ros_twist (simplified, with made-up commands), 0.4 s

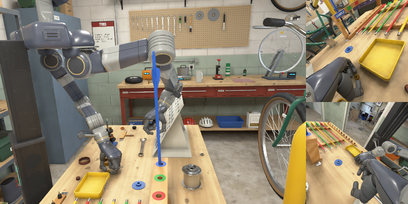R 334 -318 1005, -10 -24 -97, -93 38 0, 10, tips 18 30 106, 18 65 108, 6 44 74, -10 40 66, -22 39 59. L 133 -231 858, -17 -5 -98, -30 96 0, 13, tips 17 -27 106, 17 -67 108, 6 -44 74, -10 -41 66, -22 -40 59. Base. Camera -221 -1005 1393, 60 76 -26, 78 -63 -3

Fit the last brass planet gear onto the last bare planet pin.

right_twist: {linear: {x: 0.000, y: 0.000, z: 0.000}, angular: {x: 0.00, y: 0.00, z: 0.00}}
right_gripper: {position: 0.009}
right_thumb: {thumb_x: 0.000, thumb_y: 0.000, thumb_z: 0.000}
right_index: {index_x: 0.000, index_y: 0.000, index_z: 0.000}
right_middle: {middle_x: 0.000, middle_y: 0.000, middle_z: 0.000}
right_ring: {ring_x: 0.000, ring_y: 0.000, ring_z: 0.000}
right_little: {little_x: 0.000, little_y: 0.000, little_z: 0.000}
left_twist: {linear: {x: 0.000, y: 0.000, z: -0.004}, angular: {x: 0.00, y: 0.00, z: 0.00}}
left_gripper: {position: 0.010}
left_thumb: {thumb_x: 0.002, thumb_y: -0.011, thumb_z: 0.000}
left_index: {index_x: 0.003, index_y: 0.010, index_z: 0.000}
left_middle: {middle_x: 0.000, middle_y: 0.000, middle_z: 0.000}
left_ring: {ring_x: 0.000, ring_y: 0.000, ring_z: 0.000}
left_little: {little_x: 0.000, little_y: 0.000, little_z: 0.000}
cmd_vel: {linear: {x: 0.000, y: 0.000}, angular: {z: 0.000}}
